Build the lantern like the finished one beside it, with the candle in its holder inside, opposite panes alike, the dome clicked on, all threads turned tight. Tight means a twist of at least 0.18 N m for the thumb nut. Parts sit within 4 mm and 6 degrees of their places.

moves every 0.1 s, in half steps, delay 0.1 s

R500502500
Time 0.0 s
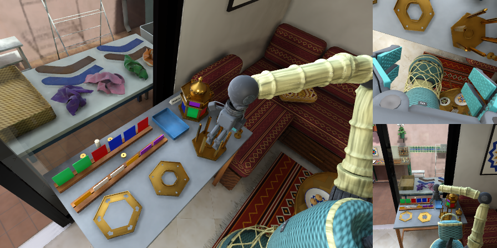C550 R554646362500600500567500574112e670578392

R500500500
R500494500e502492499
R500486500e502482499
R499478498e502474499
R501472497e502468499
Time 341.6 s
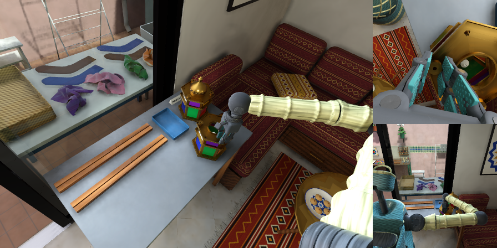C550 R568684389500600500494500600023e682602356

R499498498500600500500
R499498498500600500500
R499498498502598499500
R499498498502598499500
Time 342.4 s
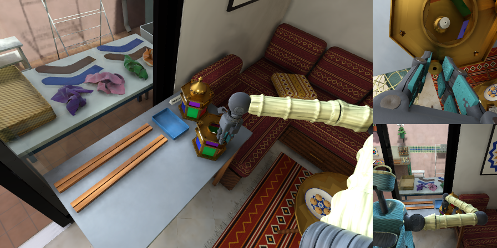C550 R568684389500600500599500510022e682602356

R499498498500600500500
R499498498500600500500
R499498498500600500500
R499498498500600500500
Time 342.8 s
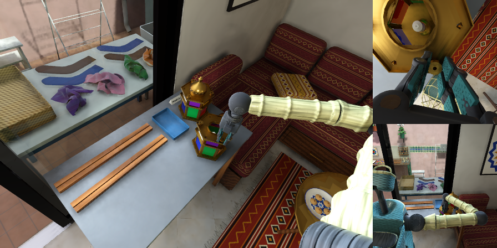C550 R568684389500600500578500438022e682602356

R499498498500600500500
R499498498500600500500
R499498498502580499500
R499498498502550499510
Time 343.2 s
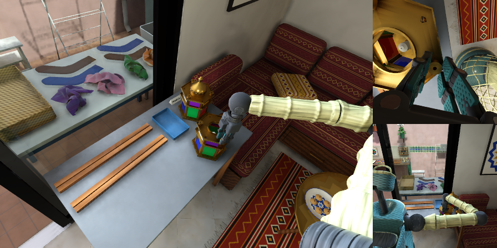C550 R568684389500600500519500402022e682602356

R499498498500518500500
R499498498500490500500e503506501
R499500498500458500500e503506501
R499500498500424500500
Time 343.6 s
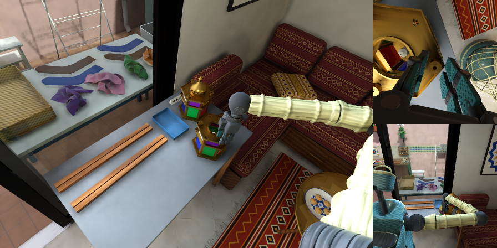C550 R568684389500600500519500402033e682603356

R500500500500406500500
R499500498500402500500
R499498498500402500500
R499498498500402500500
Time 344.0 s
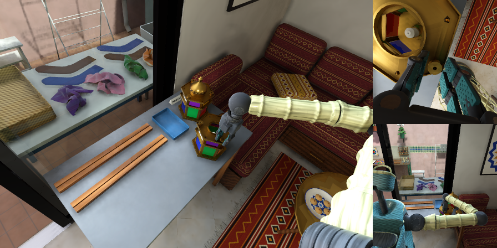C550 R568684389500600500584500445033e682603355

R499500498500402500500
R499500498500402500500
R500498500500402500500
R500498500500402500500
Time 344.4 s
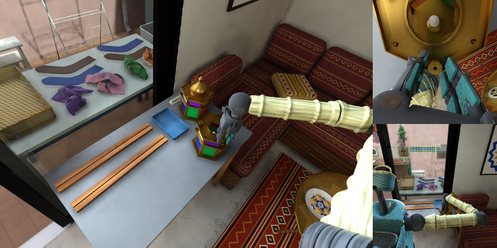C550 R568684389499600500600500508033e682603355

R499500498500402500500
R499500498502402499500
R499498498502402499500
R499498498500402500500
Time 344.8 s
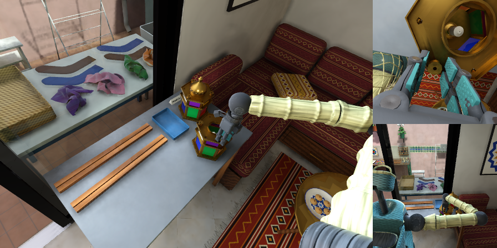C550 R568684389500600501560500580033e682603355

R499500498500402500500
R499500498500402500500
R499498498499402498500
R500498500500404500500
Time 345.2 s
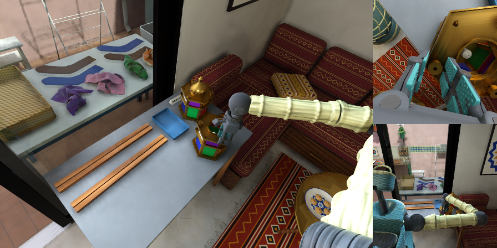C550 R568684389500600500488500599033e681602356

R498498501500404500500
R499498498500402500500
R499500498500402500500
R499500498500402500500
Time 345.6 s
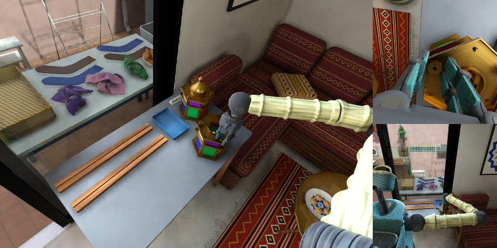C550 R568684389500600500424500565033e681602356

R499498498500402500500
R499498498500402500500e503506501
R500500500500402500500
R500500500500402500500
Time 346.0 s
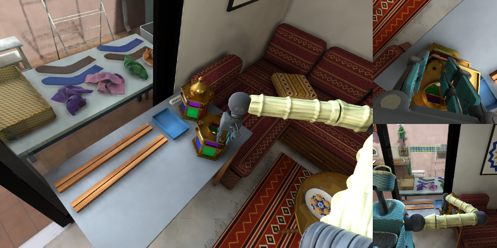C550 R568684389500600500400500504033e681602356

R499498498500402500500
R499498498500402500500
R499500498500402500500
R499500498500410500500
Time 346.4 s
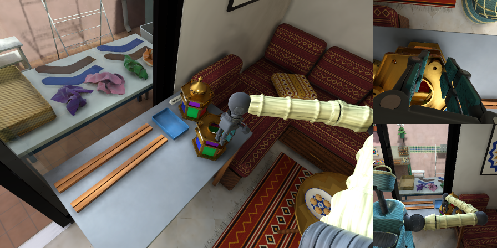C550 R568684389500600500431500428033e681602356

R499498498500438500500
R499498498500466500500
R499500498500486500500
hold
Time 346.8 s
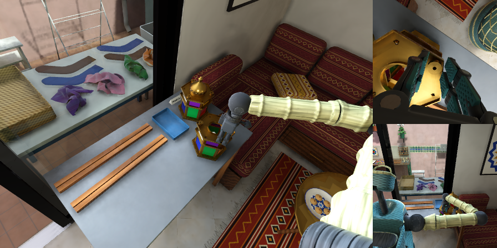C550 R568684389500600500457500410033e681602356

hold
R500498500500500500487
hold
hold
hold
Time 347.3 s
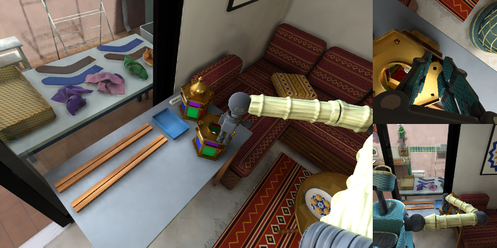C550 R568684389500600500457500410021e682602356

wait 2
R499500498500544500500
R499500498500586500500
R499500498500598500500
R499500498500600500500
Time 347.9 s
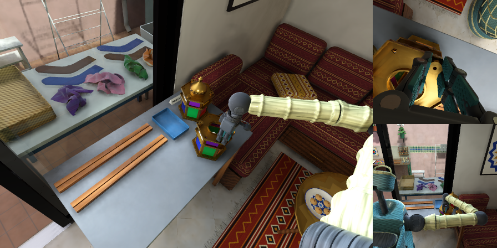C550 R568684389500600500424500435021e682602356

R499500498500602500500
R499500498500600500500
R499500498500600500500
R499500498500600500500
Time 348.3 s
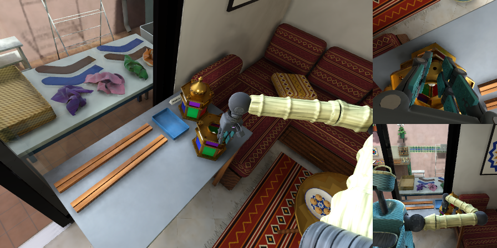C550 R568684389500600500400500506021e682602356

R499500498500600500500
R499500498502600499500
R499500498502600499500
R499500498500600500500
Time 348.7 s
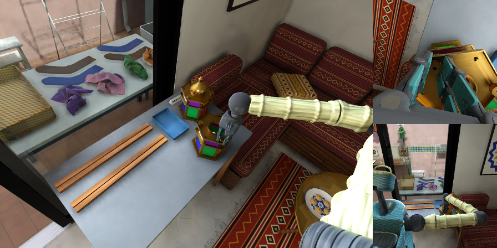C550 R568684389500600501433500574021e681602356

R499500498500600500500
R499500498500600500500
R499500498500600500500
R499500498500600500500
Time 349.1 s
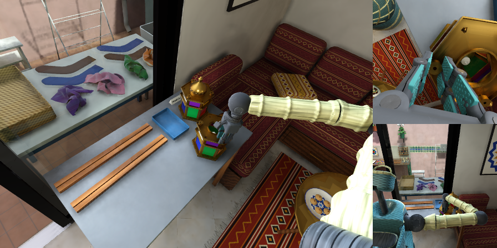C550 R568684389500600500493500600021e681602356

R499500498500600500500
R499500498500602500500
R499500498500602500500
R499498498500600500500
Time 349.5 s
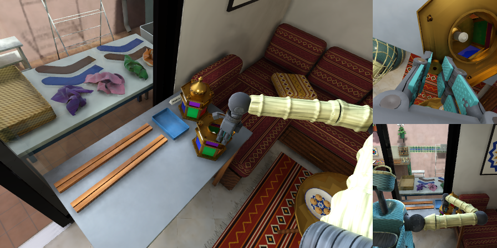C550 R568684389500600500572500569021e681602356

R499498498500600500500
R499498498502600499500
R499498498502600499500
R499500498500600500500
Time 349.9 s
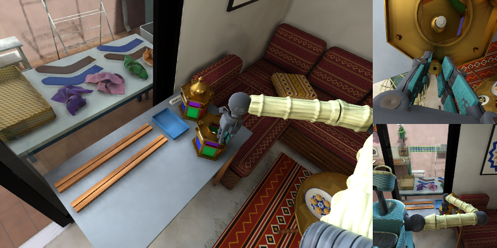C550 R568684389500600500600500499021e681602356

R499500498500600500500
R499500498500600500500
R499498498500600500500
R499498498500600500500
